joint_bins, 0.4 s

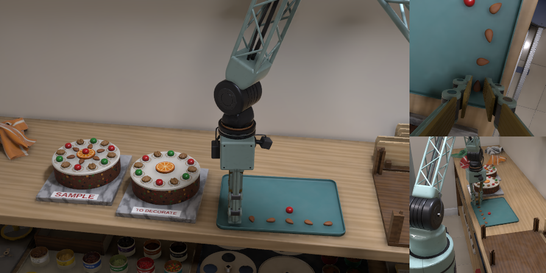R joints -60 42 118 0 21 143, 367 583 29, 0 0 -100, -99 -12 0, 24. Torso joints 157. Camera -780 504 883, 87 12 -48, 13 -99 0

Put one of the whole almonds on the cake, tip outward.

128 127 128 128 129 128 17 128
